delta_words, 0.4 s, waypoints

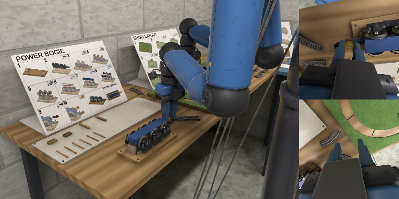R 156 342 1062, 0 100 0, 88 0 47, 40. L 71 397 827, 0 100 0, -85 0 -53, 22. Base. Camera 460, 0 37 93, 100 0 0

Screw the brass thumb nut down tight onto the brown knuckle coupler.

R right 0 L right 0 tipaway 0 open 10 B500500500
